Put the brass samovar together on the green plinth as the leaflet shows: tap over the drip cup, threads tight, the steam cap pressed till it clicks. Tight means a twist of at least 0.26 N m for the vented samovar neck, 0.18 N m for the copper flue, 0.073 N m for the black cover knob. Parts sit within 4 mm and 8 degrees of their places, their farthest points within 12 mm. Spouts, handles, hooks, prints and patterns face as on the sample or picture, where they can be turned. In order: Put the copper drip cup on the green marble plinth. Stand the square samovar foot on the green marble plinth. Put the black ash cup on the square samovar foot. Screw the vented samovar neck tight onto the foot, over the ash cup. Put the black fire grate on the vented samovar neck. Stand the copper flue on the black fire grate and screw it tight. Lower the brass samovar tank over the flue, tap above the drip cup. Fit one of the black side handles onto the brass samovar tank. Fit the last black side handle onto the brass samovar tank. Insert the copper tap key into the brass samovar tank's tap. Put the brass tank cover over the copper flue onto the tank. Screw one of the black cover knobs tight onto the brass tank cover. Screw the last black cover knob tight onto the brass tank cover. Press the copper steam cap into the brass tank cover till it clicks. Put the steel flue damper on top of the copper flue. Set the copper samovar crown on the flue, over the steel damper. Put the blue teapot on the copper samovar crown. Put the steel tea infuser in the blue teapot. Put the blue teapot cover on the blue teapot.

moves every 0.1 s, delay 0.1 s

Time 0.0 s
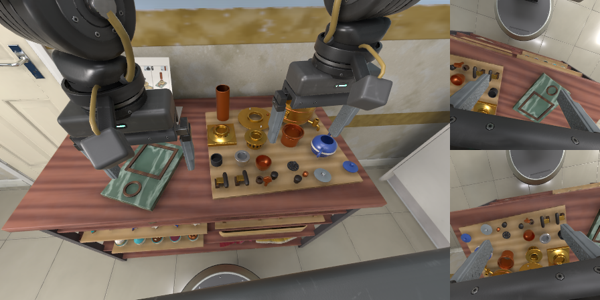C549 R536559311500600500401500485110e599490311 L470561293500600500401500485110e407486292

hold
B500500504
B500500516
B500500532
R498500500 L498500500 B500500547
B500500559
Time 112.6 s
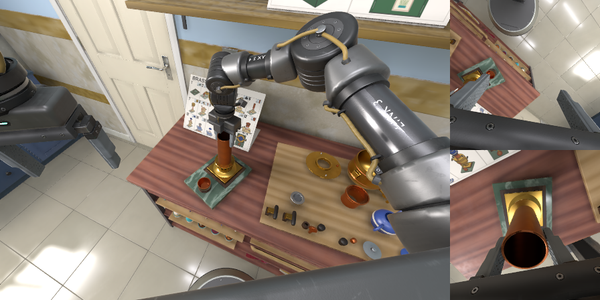C549 R498629372500600500579500438058e545535339 L439561293500600500401500485110e379486269

R500500500500529500500
R500500500500529500500e503504501
R500500500500529500500
R500500500500529500500
R500500500500529500500
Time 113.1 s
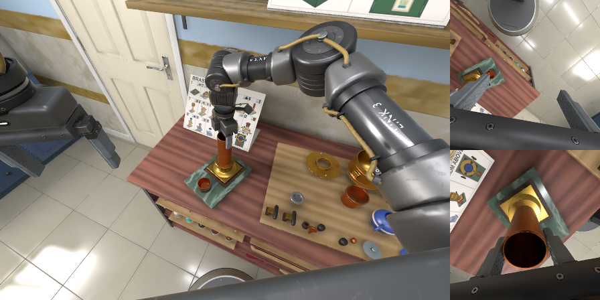C549 R498629372500600500541500409058e546538339 L439561293500600500401500485110e379486269

R500500500500529500500
R500500500500530500500
R500500500500530500500e500500500
R500500500500529500500
R500500500500528500500
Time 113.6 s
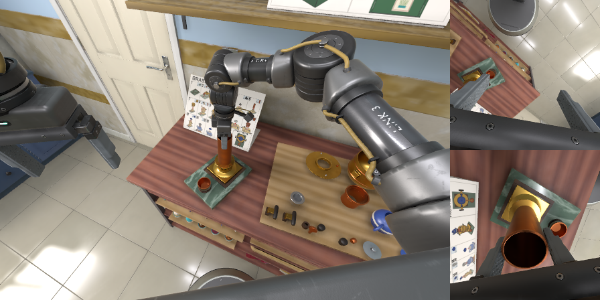C549 R498629372500600500493500400058e547541340 L439561293500600500401500485110e379486269

R500500500500493500500
hold
hold
hold
hold
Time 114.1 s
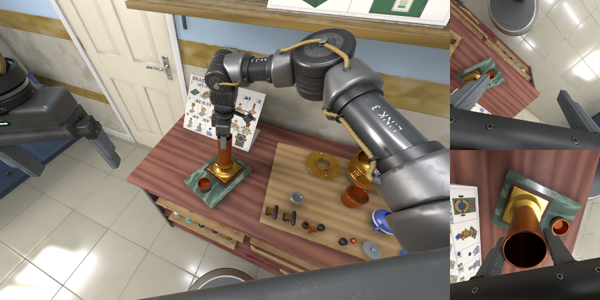C549 R498629372500600500489500401058e546540340 L439561293500600500401500485110e379486270

R500500500500503500500
R500500500500507500500
R500500500500509500500
R500500500500509500500
R500500500500509500500e501498500
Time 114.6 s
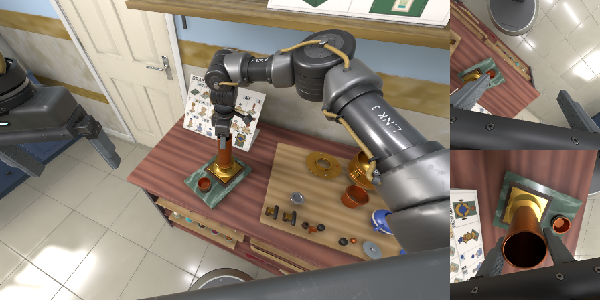C549 R498629372500600500482500402058e546541340 L439561293500600500401500485110e379486269

R500500500500509500500
R500500500500507500500
R500500500500505500500
R500500500500504500500
hold
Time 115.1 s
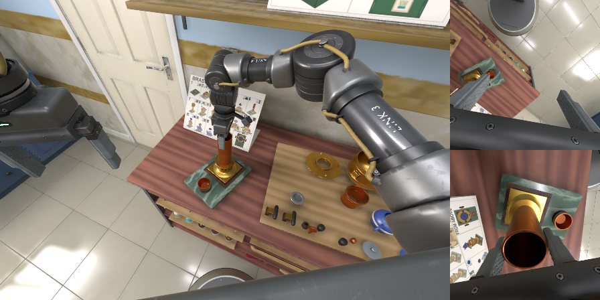C549 R498630372500600500472500404058e546541340 L439561293500600500401500485110e379487270

R500500500500503500500
R500500500500504500500
R500500500500506500500e501499500
R500500500500507500500
R500500500500509500500
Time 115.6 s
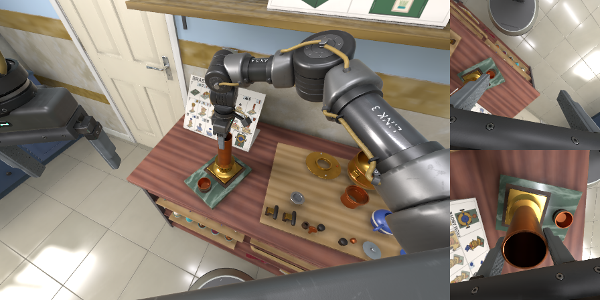C549 R498630372500600500468500405058e547541340 L439561293500600500401500485110e379487270

R500500500500500500500
hold
hold
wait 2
R500500500500499500514
R500497500
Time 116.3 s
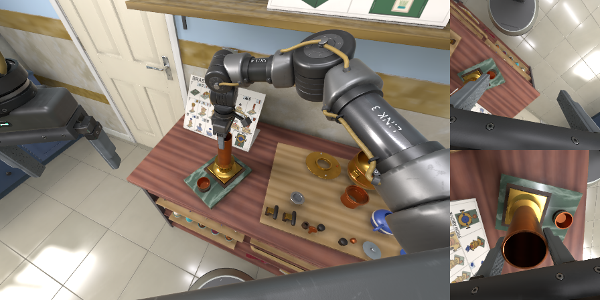C549 R498630372500600500467500405058e547541340 L439561293500600500401500485110e379487270

R500487500
R501474499e502477497
R506464497500497500500e509468496
R515462493500495500460e519466496
R531471486499492500460e538473498
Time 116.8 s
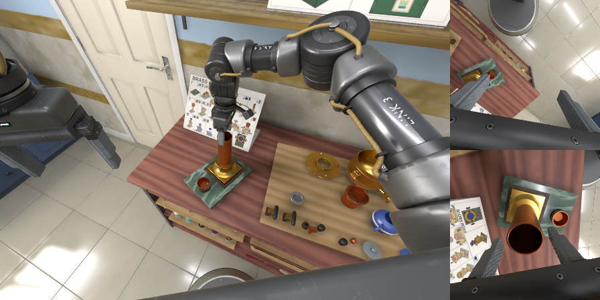C549 R499620371500600500470500405072e548534339 L439561293500600500401500485110e380487269

R546485481499490500461
R557498478499489500500
R561506478499488500500
R561510479499489500500
R559512480498489500500e558501490
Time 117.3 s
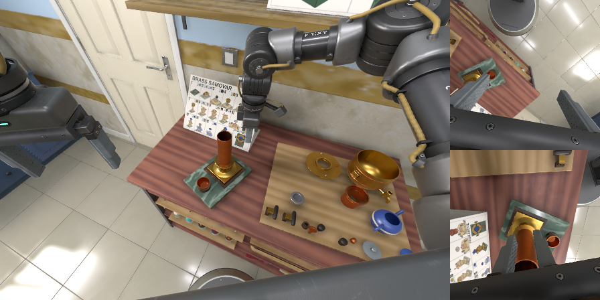C549 R522615362500600499487499401028e571526338 L439561293500600500401500485110e379487269

R558513481498489500500
R558514482499489500500
R560515484499490500500
R561515485499490500500
R561515486499489500500e548507477
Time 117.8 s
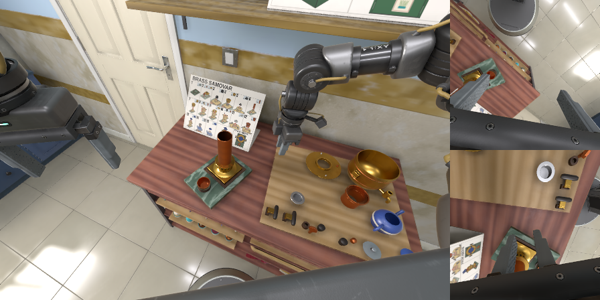C549 R551622354500600498504498400028e599528332 L439561293500600500401500485110e379487270

R561515487499489499500
R560514489499489499500
R561513490499489499500
R561512492500489500500
R563512493500489500500e537509468
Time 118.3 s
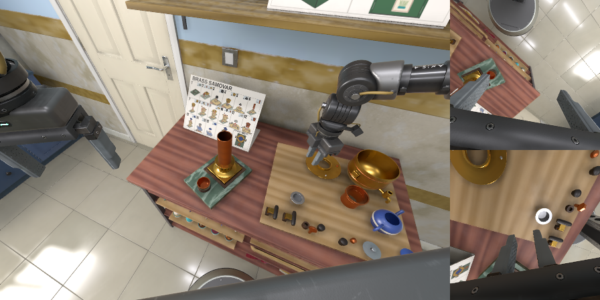C549 R580629349501600496523496403028e622533321 L439561293500600500401500485110e379487270

R562512495500489500500e531507470
R563511496499489499500e528508471
R562510498499488499500e526514472
R562509500499488499500e523515474
R563508502500488499500
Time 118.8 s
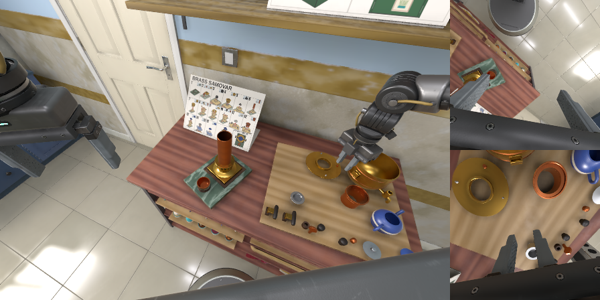C549 R610634348501600495540495409028e637537306 L439561293500600500401500485110e379486270

R564507504500488499500
R563506505500488499500
R563506507499488499500
R563507508499487499500
R563508509500487499500e498513505
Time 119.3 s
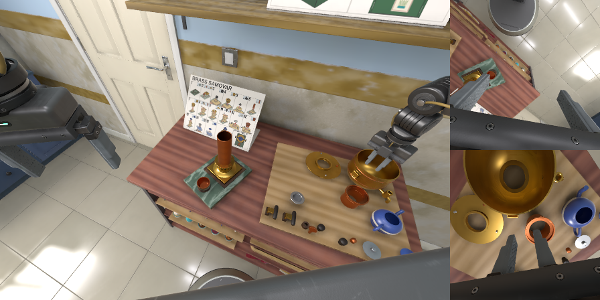C549 R640638350503600495557494418028e643542299 L439561293500600500401500485110e379487270

R561511509500487499500e495517511
R559514505500487499500e491523514
R552517502500488499500e488524516
R542519498500490499500
R527515498500493499500
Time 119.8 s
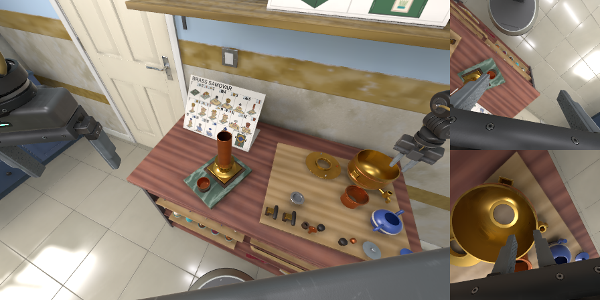C549 R668644353504600495573494432028e640551304 L439561293500600500401500485110e379486270

R515509498500495499500
R507504499
hold
hold
hold
hold
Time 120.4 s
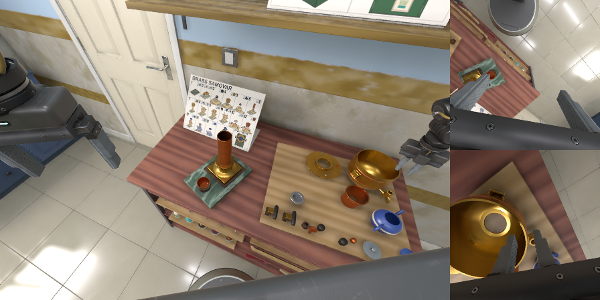C549 R674647352505600495576493436028e637556307 L439561293500600500401500485110e379486270

hold
R498507497500502500500
R497515495500503500500
R498522495
R500522497
R500520499501500500500
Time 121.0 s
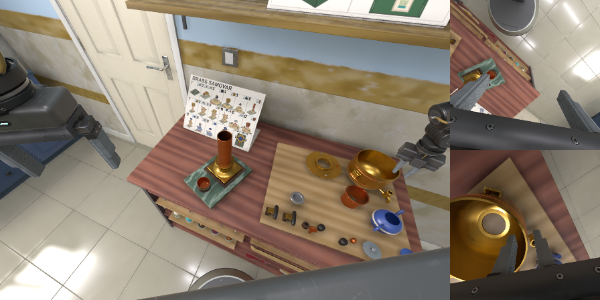C549 R673652351505600495575493434028e638558307 L439561293500600500401500485110e379486270

R500515499
R500508500
hold
R500500500
R500500500500500500473
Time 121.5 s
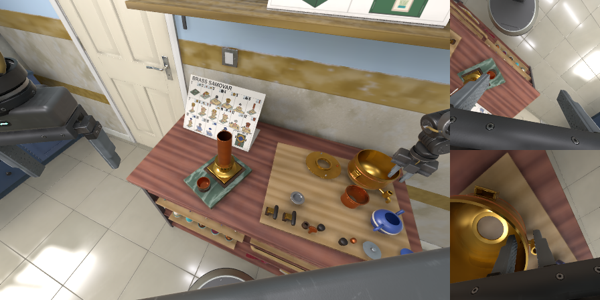C549 R674658350505600496575493434028e637562307 L439561293500600500401500485110e379486270

hold
hold
hold
hold
hold
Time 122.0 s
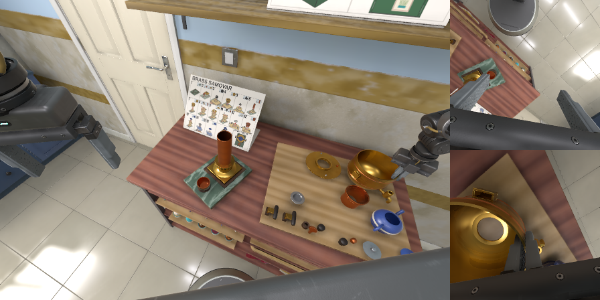C549 R674659350505600496575493434004e637562307 L439561293500600500401500485110e379486269

hold
hold
R499486499500502500500
R498471499500504500500
R494457498501506501500
R487452495501508501500
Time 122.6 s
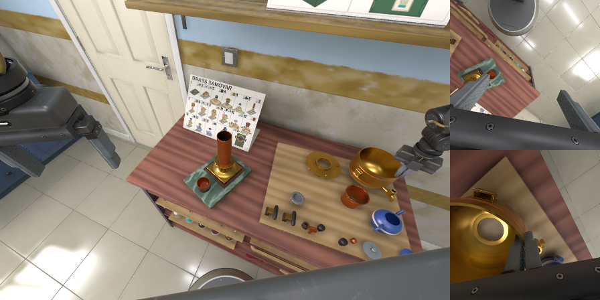C549 R673653350506600495572492432004e638559306 L439561293500600500401500485110e379486269

R476455491501509501500
R466464489501510501500
R457477487501510501500
R452487488500510502500
R450494488500509502500
